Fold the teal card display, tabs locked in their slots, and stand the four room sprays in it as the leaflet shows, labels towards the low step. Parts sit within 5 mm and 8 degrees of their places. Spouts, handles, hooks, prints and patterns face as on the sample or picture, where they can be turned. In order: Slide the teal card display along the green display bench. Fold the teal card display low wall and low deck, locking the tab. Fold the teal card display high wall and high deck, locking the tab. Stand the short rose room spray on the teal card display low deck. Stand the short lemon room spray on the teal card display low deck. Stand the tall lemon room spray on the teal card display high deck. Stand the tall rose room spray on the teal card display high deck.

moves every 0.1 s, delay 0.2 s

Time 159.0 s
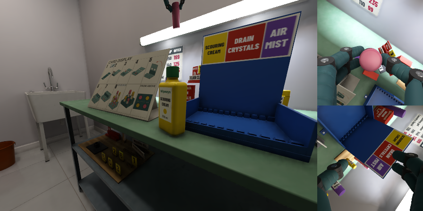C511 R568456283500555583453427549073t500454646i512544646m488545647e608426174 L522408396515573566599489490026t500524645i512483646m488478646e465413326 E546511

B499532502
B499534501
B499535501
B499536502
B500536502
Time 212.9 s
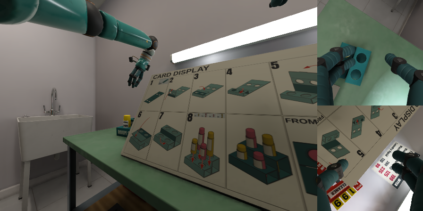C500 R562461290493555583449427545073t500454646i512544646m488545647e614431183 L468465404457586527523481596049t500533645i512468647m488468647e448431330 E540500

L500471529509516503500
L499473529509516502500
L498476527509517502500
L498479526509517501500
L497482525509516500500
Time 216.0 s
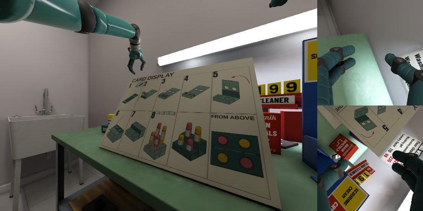C500 R562461290493556583449427545073t500454646i512544646m488545647e615431182 L465436437493562578578454543049t500533645i512468647m488468647e443431328 E540500

B502462494
B502462494
B502461494
B503461494
B503461493
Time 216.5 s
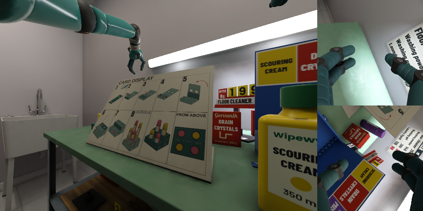C500 R562461290493555583449427545073t500454646i512544646m488545647e615431182 L465436437493562578578454543049t500533645i512468647m488468647e443431328 E540500

B502462493
B502462494
B502464495
B502465495
B502467494
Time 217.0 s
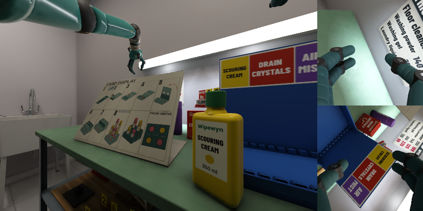C500 R562461290493555583449427545073t500454646i512544646m488545647e615431182 L465436437493562578578454543049t500533645i512468647m488468647e443431328 E540500

B502468494
B502470495
B502472496
B502475496
B501477496
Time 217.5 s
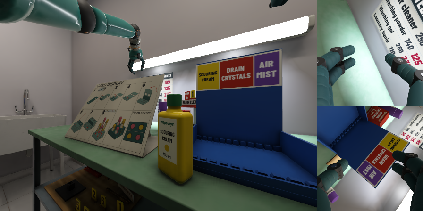C500 R562461290493555583449427545073t500454646i512544646m488545647e615431182 L465436437493562578578455543049t500533645i512468647m488468647e442431329 E540500

B501480497
B501483498
B501486498
B501489498
B501492498
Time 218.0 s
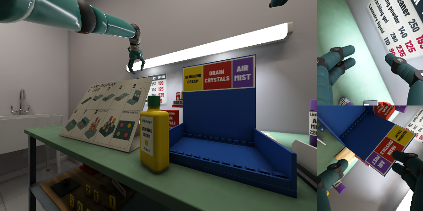C500 R562461290493555583449427544073t500454646i512544646m488545647e614431183 L465436437493562578578454543049t500533645i512468647m488468647e441431329 E540500

B500495499
hold
B500499500
B501497500
B502493499
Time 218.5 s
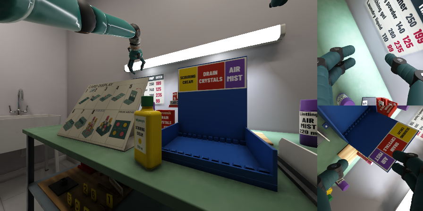C500 R562461290493555583449427545073t500454646i512544646m488545647e614431183 L465436437493562578578454543049t500533645i512468647m488468647e441431329 E540500

B503490499
B503488499
B504486498
B504484498
B505482498
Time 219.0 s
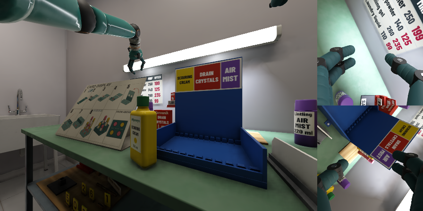C500 R562461290493556583449427545073t500454646i512544646m488545647e615431183 L465436437493562578578454543049t500533645i512468647m488468647e442431329 E540500

B505480498
B506477497
B507475497
B507473496
B507472496
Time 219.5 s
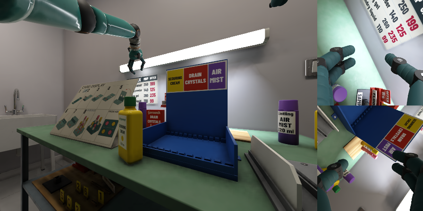C500 R562461290493556583449427545073t500454646i512544646m488545647e615431183 L465436437493562578578454543049t500533645i512468647m488468647e442431329 E540500

B508470496
B508468497
B509466496
B509465496
B509464496
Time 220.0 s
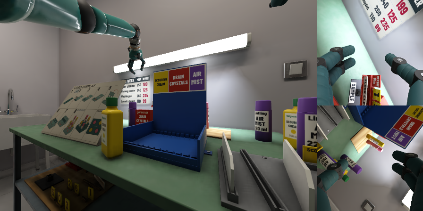C500 R562461290493556583449427545073t500454646i512544646m488545647e616431182 L465436437493562578578454543049t500533645i512468647m488468647e443431329 E540500

B510464496
B510463495
B510462495
B510460495
B510460495
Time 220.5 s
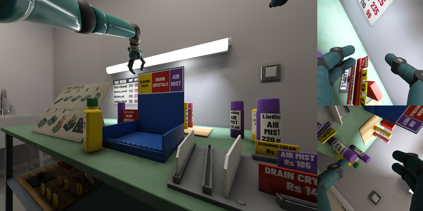C500 R562461290493556583449427545073t500454646i512544646m488545647e616431182 L465436437493562578578454543049t500533645i512468647m488468647e443431328 E540500

B510460495
B511460495
B511460495
B510461495
B510461495
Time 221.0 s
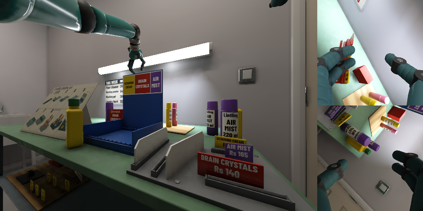C500 R562461290493555583449427545073t500454646i512544646m488545647e616431182 L465436437493562578578454543049t500533645i512468647m488468647e443431329 E540500

B510461496
B510462496
B510463495
B509464495
B509465496
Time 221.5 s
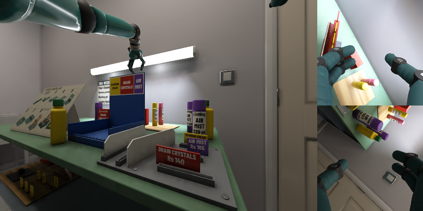C500 R562461290493555583449427545073t500454646i512544646m488545647e616431182 L465436437493562578578454543049t500533645i512468647m488468647e443431329 E540500

B509467496
B508468496
B508470496
B508471497
B507473497
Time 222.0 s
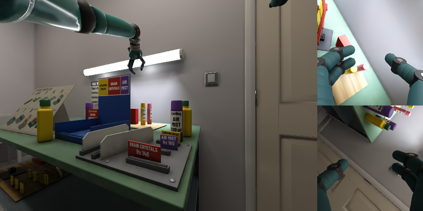C500 R562461290493556583449427545073t500454646i512544646m488545647e615431182 L465436437493562578578455543049t500533645i512468647m488468647e442431329 E540500

B506475497
B506477497
B506479497
B505481498
B504484498
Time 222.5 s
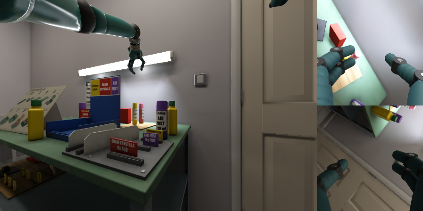C500 R562461290493555583449427545073t500454646i512544646m488545647e615431183 L465436437493562578578454543049t500533645i512468647m488468647e442431329 E540500

B504486498
B503488499
B502491499
B502493499
B501496499
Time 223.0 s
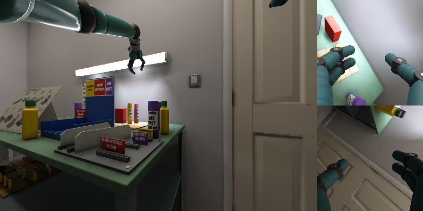C500 R562461290493555583449427545073t500454646i512544646m488545647e614431183 L465436437493562578578455543049t500533645i512468647m488468647e441431329 E540500

hold
hold
hold
hold
hold
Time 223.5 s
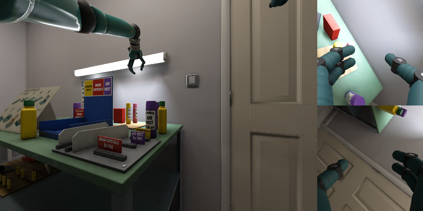C500 R562461290493555583449427545073t500454646i512544646m488545647e614431183 L465436437493562578578454543049t500533645i512468647m488468647e441431329 E540500

L499495497500501502500t500506500i500494500m500494500
L497491494501502504500
L493499493502503508500
L489512494502505513500i500498500m500498500e474510499
L485527498503507515500e467520501
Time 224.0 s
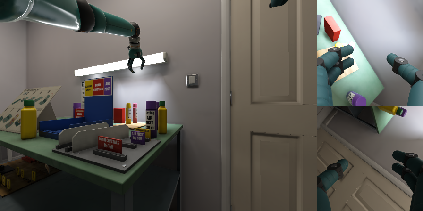C500 R562461290493555583449427545073t500454646i512544646m488545647e614431183 L464434435492561579581458541058t500538645i512463647m488463647e437431328 E540500

L483538501503507515500e466525500
L482544504503506514500
L483545507504505512500
L484546510504505511500
L485547512503505511500
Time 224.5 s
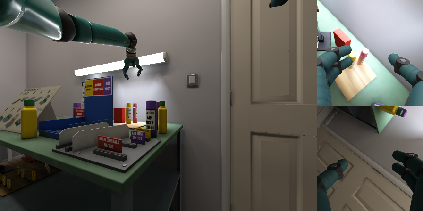C500 R562461290493555583449427545073t500454646i512544646m488545647e614431183 L455451436485553584593479529060t500539645i512462647m488462647e421442328 E540500

L486547514503505510500
L487545516503505510500
L489542518503503508500
L491537519502502505500e512503508
L494526515501502503500e511502507
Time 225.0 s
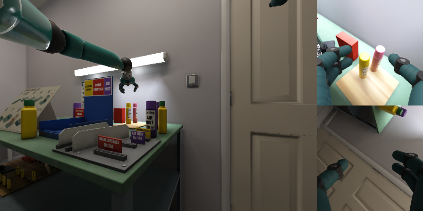C500 R562461290493555583449427545073t500454646i512544646m488545647e614431183 L447476444483544588598497520060t500539645i512462647m488462647e418450329 E540500

L497514510501501501500
L499507504
L500501501
hold
L500500500
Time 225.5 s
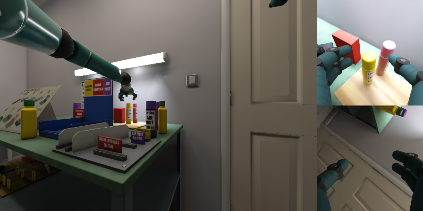C500 R562461290493555583449427545073t500454646i512544646m488545647e614431183 L445487450483542589598500518060t500539645i512462647m488462647e421451331 E540500

L500501501
L500507503500499500500
L500513505500498499500
L500518507499497499500
L499519508499497500500
L498518510
